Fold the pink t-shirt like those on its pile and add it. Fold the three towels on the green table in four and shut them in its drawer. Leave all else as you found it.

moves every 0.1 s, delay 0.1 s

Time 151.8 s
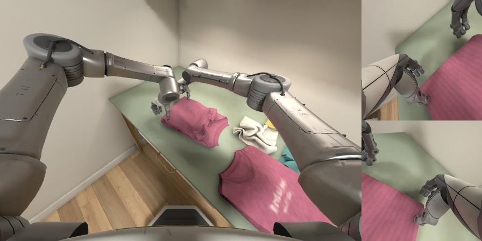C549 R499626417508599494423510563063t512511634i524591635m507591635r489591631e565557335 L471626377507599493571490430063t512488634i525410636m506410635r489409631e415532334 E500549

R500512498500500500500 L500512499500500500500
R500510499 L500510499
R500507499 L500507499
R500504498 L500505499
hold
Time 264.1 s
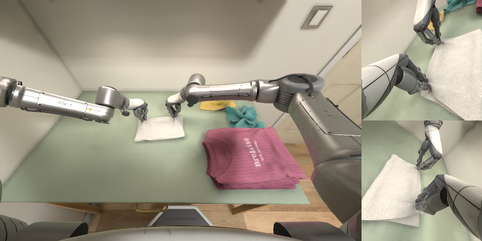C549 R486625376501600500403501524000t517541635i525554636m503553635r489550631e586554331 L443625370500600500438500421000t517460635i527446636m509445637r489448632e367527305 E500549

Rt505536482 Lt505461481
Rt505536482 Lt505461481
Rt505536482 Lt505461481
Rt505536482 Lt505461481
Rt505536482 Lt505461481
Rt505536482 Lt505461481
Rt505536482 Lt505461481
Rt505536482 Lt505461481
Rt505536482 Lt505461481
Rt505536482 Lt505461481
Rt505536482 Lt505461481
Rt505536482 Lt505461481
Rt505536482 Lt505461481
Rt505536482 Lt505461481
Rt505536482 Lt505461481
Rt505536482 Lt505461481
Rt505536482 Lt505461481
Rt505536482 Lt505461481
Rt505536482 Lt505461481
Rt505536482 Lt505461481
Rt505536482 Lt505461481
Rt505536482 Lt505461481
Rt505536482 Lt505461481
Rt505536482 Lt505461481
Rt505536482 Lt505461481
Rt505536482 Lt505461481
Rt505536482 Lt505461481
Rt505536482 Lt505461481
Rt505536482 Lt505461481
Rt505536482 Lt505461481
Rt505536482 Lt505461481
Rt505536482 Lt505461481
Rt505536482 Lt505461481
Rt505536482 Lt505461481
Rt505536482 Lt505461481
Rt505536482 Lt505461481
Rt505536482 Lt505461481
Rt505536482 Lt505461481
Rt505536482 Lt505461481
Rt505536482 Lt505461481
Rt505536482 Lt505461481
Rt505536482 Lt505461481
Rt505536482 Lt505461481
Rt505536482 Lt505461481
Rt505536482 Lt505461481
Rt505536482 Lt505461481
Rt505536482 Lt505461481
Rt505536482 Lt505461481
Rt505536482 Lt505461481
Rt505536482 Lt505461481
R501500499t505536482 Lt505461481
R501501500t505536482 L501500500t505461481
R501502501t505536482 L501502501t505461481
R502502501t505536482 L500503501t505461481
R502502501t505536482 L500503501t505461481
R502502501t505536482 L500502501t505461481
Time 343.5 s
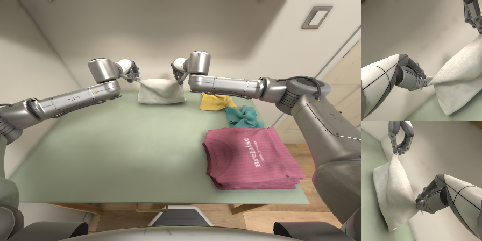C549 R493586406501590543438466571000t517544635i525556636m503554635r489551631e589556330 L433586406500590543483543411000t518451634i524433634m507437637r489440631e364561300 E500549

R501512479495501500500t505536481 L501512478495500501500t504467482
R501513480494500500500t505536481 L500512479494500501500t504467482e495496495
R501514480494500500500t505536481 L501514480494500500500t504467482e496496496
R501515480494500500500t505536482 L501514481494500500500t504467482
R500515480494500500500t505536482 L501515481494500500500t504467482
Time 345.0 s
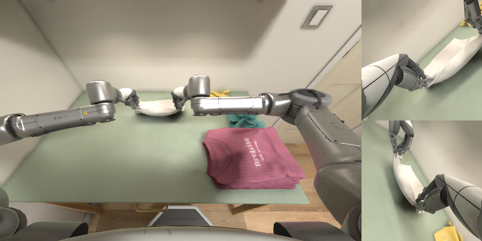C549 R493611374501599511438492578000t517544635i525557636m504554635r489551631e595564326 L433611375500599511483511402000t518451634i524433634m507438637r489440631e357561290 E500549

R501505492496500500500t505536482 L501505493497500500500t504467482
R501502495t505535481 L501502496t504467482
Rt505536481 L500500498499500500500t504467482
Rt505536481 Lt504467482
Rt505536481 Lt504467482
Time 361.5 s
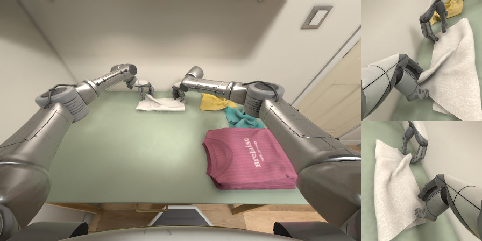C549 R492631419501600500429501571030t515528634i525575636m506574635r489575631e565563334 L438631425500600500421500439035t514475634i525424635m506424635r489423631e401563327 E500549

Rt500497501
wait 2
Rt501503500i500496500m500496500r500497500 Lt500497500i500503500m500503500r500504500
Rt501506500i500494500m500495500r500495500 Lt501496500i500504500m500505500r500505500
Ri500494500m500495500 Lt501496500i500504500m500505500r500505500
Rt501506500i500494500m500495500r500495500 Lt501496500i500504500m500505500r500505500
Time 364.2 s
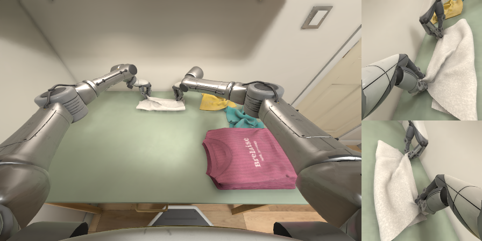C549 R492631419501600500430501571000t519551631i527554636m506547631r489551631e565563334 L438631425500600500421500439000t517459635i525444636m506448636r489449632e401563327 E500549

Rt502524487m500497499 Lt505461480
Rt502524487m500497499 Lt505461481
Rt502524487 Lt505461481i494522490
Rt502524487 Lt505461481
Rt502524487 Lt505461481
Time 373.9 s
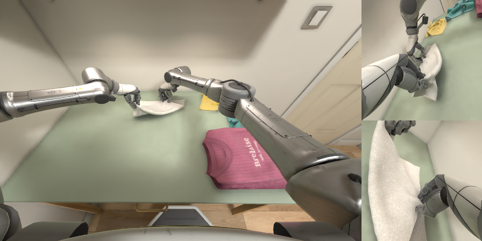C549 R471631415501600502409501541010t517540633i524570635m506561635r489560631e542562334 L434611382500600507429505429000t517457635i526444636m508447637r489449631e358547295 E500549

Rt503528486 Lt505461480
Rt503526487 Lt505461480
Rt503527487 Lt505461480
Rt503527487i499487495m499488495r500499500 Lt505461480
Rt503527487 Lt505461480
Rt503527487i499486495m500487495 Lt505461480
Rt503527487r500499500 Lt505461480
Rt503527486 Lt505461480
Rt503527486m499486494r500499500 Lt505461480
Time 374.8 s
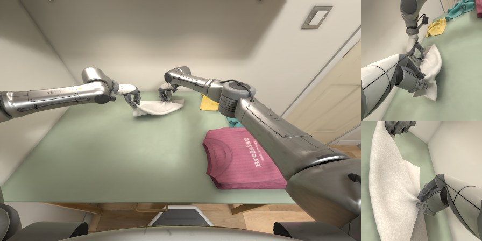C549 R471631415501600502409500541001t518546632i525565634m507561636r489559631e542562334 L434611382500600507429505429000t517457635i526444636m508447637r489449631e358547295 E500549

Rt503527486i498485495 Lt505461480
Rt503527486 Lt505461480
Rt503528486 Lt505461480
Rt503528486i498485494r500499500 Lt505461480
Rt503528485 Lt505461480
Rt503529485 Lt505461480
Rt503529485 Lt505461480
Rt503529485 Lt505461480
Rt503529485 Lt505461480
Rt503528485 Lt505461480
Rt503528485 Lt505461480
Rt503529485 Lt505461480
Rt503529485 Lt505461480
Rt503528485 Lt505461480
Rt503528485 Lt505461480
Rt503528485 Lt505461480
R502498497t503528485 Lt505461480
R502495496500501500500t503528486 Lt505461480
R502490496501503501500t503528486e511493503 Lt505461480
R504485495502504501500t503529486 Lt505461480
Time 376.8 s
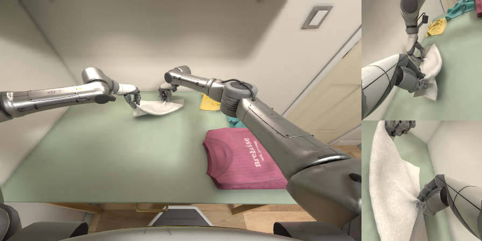C549 R472629414501600502409500543001t518546632i524565634m506561636r489558631e546561335 L434611381500600507429505429000t517457635i526444636m508447637r489449631e358547295 E500549

R505483494502506501500t503529485 Lt505461480
R506485492501509501500t503529485m500485493 Lt505461480
R508486491501510501500t503529485r500499500 Lt505461480
R510486490502510501500t503529485 Lt505461480
R511488489502510501500t503529485 Lt505461480
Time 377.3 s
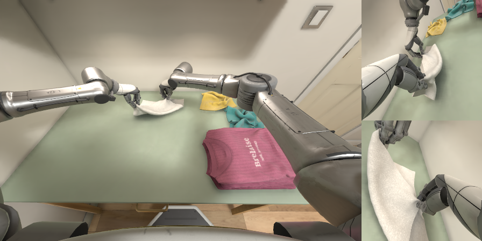C549 R475622411501600506417497556001t518546633i524565634m508561636r489557631e560555336 L434611381500600507429505429000t517457635i526444636m508447637r489449631e358547295 E500549

R511491490501509501500t503529485 Lt505461480
R510494492500506500500t503529485m498485493 Lt505461480
R507496493500504500500t503529485 Lt505461480
Rt503529485 Lt505461480
Rt503529485 Lt505461480
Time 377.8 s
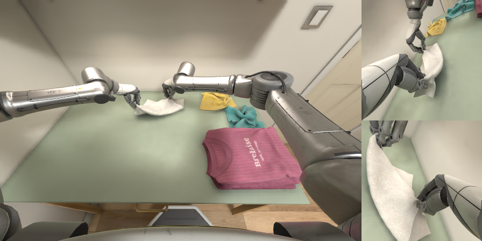C549 R478619408501600507423496564001t518546633i524565634m508562636r489557631e567554336 L434611381500600507429505429000t517457635i526444636m508447637r489449631e358547295 E500549

Rt503529485 Lt505461480
Rt503529485 Lt505461480
R502499498t503529485 Lt505461480
R503499494t503529485 L502499496t505461480
R505499489t503529485 L502499493t505461480
R508500484499499500500t503529485 L503499490t505461480
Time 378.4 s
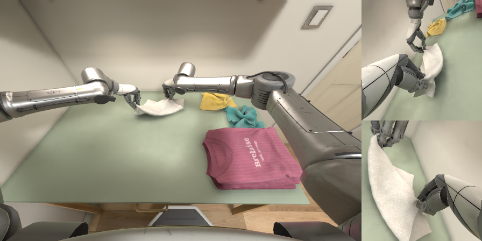C549 R479619406501600507423496564001t518546633i524565634m508562636r489557631e570554335 L434611380500600507429505429000t517457635i526444636m508447637r489449631e358547294 E500549

R509501481t503529485 L504499488t505461480
R509503479498499500500t503529485e514499497 L504499486t505461480
R509504479498499500500t503529485 L505500485t505461480
R507505480498498500500t503529485 L505500484t505461480
R506507481498498500500t503529485 L505500484t505461480
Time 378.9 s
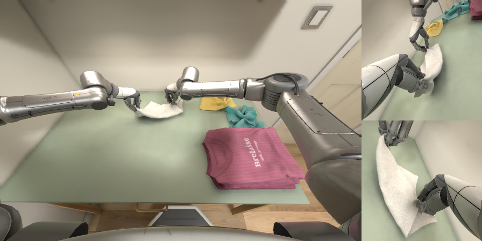C549 R483621396501600505422498562001t518546633i524565634m508562636r489557631e578555333 L436611374500600507429505429000t517457635i526444636m508447637r489449631e356547291 E500549

R506510483498498500500t503529485 L506500484t505461480
R506512484497497500500t503529485 L506501484t505461480
R504514486497497500500t503529485 L506501485t505461480
R503515489498497500500t503529485 L505501487t505461480
R502512491t503529485i499485494 L504501490t505461480
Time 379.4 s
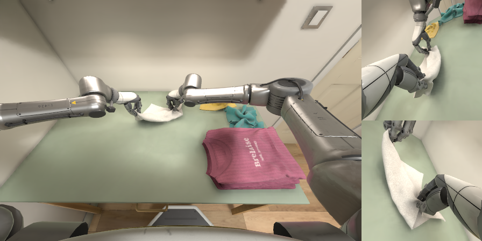C549 R485627389501600501419500559001t518546633i524565634m508561636r489557631e581558332 L438612367500600507429505429000t517457635i526444636m508447637r489449631e354548289 E500549

R501508494499499500500t503529485 L503500493t505461480
R501505496499499500500t503529485 L502500496t505461480
R501504497t503529485 Lt505461480
Rt503529485 Lt505461480
Rt503529485 Lt505461480
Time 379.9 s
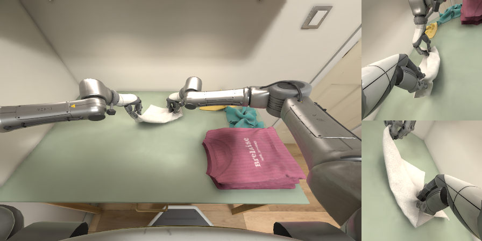C549 R485629388500600501418500557001t518546633i525564634m508561636r489557631e582560332 L439612365500600507429505429000t517457635i526444636m508447637r489449631e354549288 E500549

Rt503529485 Lt505461480
Rt503528485 Lt505461480
Rt501518492i498492497m498492496r500505500 Lt505461480
Rt498496499i499503500m499505498r500512500 Lt505461480
Rt497481501i500511501m499512499r500517500 Lt505461480
Rt496478501i501512501m500514499r500512500 Lt505461480
Rt496479501i501513501m500516501r500509500 Lt505461480
Rt499491501i501512502m500514502r500505500 Lt505461480
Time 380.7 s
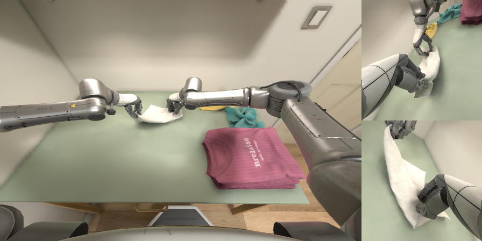C548 R485630388500600500418500557026t515528633i524571634m506570633r489573631e582560332 L439612365500600507429505429000t517457635i526444636m508447637r489449631e354549288 E500549

Rt500499501i501511502m500511502 L501499499t505461480
Rm500508502 Lt505461480
Ri501508501 Lt505461480
Ri501507501 Lt505461480
Rm500504502 Lt505461480
Rt500502500i501505501m500504501r500499500 Lt505461480
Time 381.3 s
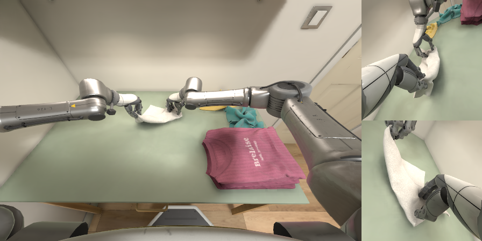C548 R485630388500600500418500557037t514525634i525578635m507580635r489577631e582560332 L439612365500600507429505429000t517457635i526444636m508447637r489449631e354549288 E500549

Rt501507499i500499500m500501500r500497500 Lt505461480
Rt501511498i500496500m500498500 Lt505461480
Rt501510498i500495499r500497500 Lt505461480
Rt500504499i500497500 Lt505461480
Rt499500500m500499501r500498500 Lt505461480
Rt499497501r500498500 Lt505461480
Rt499497501i500499500 Lt505461480
Rr500498500 Lt505461480
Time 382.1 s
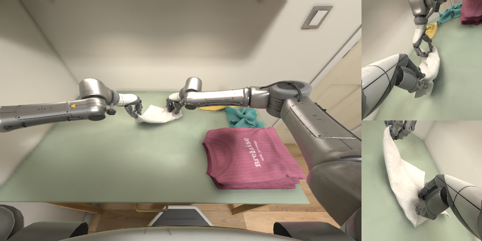C549 R485630388500600500418500557027t516532634i525575635m507577635r489571631e582560332 L439612365500600507429505429000t517457635i526444636m508447637r489449631e354549288 E500549

Lt505461480
Rt500499500 Lt505461480
R502502498t500498500 Lt505461480
R502498498 Lt505461480
R502493498500500500500 Lt505461480
R503487498501500501500 Lt505461480
R504482499501500502500 Lt505461480
R505479499502499504500t499495500i500502500m500499500r500506500 Lt505461480
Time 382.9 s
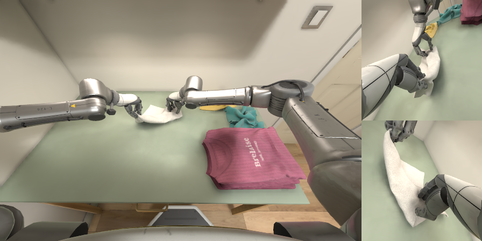C549 R486626387499600501418499557029t515530634i525574635m507577635r489571631e584558331 L439612364500600507429505429000t517457635i526444636m508447637r489449631e354549288 E500549

R507480500503498505500m500501500 Lt505461480
R511483501504497505500m500501500e516492495 Lt505461480
R513486501503497505500t500498500r500502500 Lt505461480
R512490501502498504500 Lt505461480
R510494501502498503500m500499500 Lt505461480
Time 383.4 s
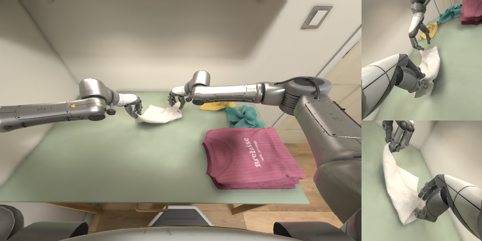C549 R490617388491599506416489554035t514525634i525576635m507577635r489577631e593555329 L439612364500600507429505429000t517457635i526444636m508447637r489449631e354549288 E500549

R506496500 Lt505461480
R503498499 Lt505461480
Lt505461480
Lt505461480
Lt505462481i494522490m497512493
L501501499t503474488i496512495m498504496r500494501
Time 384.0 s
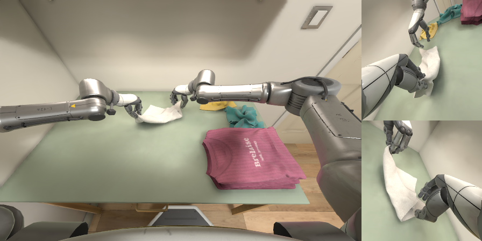C549 R492616389489599508416487552035t514525634i525576635m507576635r489577631e594554328 L439612364500600507429505429000t517457635i526444636m508447637r489449631e354549288 E500549

L500503498t499499497i499494499m499490499r500485501
L500505497t497517499i500483500m499477501r500477500
L499506497t497520499i500481498m499482499r500483500
L500508496t497519500i500483499m499485499r500491499
L500509496t499507500i500493499m499495499r500495499
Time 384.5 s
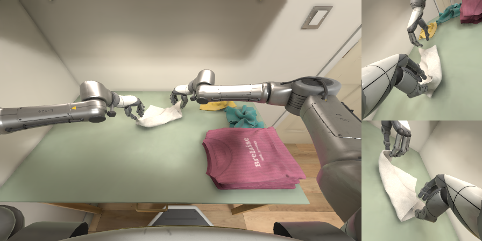C549 R492616389489599507416487552035t514525634i525576635m507576635r489577631e594554328 L439615364500600507429505429029t515472634i525427635m507427636r489427632e353551287 E500549

L500509496i500499500
L499509497r500497500
L499508497t500499500
L499506497
L500505497
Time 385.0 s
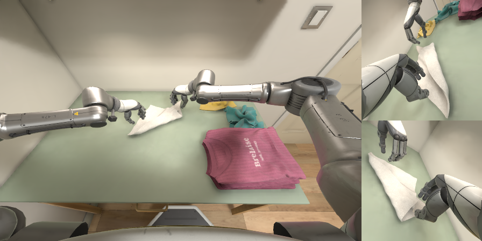C549 R492616389489599507416487552035t514525634i525576635m507576635r489577631e594554328 L438620362500600507429505429036t514476634i525423635m506423635r489423631e353554286 E500549

L500504498
hold
hold
hold
R501500503499499499500 L501490500500501500500e501490504
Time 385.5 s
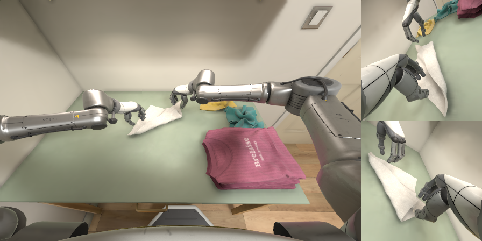C549 R492616389489599507416487552035t514525634i525576635m507576635r489577631e594554328 L438622362500600507429505429036t514475634i525423635m506423635r489423631e353554286 E500549

R500500507499497499500 L501482502500503500500
R500499511499496498500 L501478506500504500500
R500498512499495498500 L502480510500504500500
R500498512499495498500 L503486517500505501500
R500498510500495498500 L506494523500507501500
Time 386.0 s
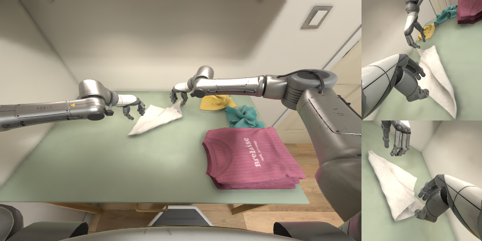C549 R491617394491600504412490546035t514525634i525576635m507576635r489577631e588549331 L438613367500600507425504434036t514475634i525423635m506423635r489423631e354546289 E500549

R501499508500496498500 L510498530500507500500
R500500506499496499500e487496505 L512499534500507500500
R500500505499496499500 L514499536501507501500
R500500506500496499500 L514500536501507501500
R500501507500495498500 L513502532500507500500
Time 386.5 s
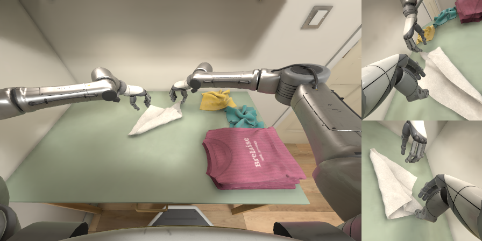C549 R491617398494600503408493539035t514525634i525576635m507576635r489577631e583547333 L444613385500600506416504445036t514475634i525423635m506423635r489423631e365547304 E500549

R500502507499494498500 L511506528499507499500
R500503507499495498500 L509512524498506499500
R500504506500495498500 L508516519498506499500
R500503505500496498500 L506514513498505499500
R500502503500497499500 L504510508499503500500
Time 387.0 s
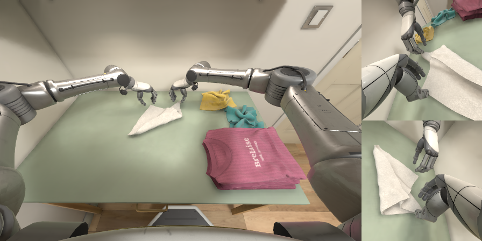C549 R491619402497600501405497531035t514525634i525576635m507576635r489577631e578550334 L448619396503600502411504455036t514475634i525423635m506423635r489423631e375551313 E500549

L502505503
L502501500500500500500
hold
hold
R501502499 L501502499
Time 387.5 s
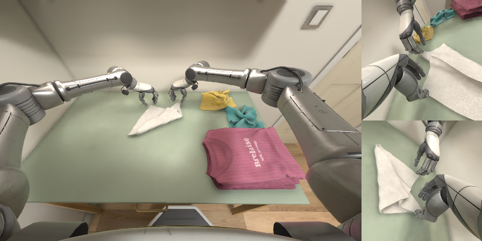C549 R491620403497600501404497529035t514525634i525576635m507576635r489577631e576551334 L449621398503600501410503456036t514475634i525423635m506423635r489423631e378554315 E500549

R501506499 L501505499500500501500e506501505
R500509500500499499500 L501508499
R500512500 L502509499500500501500
R500514500499499499500 L503512499
R501514500499499498500 L503512499500500501500
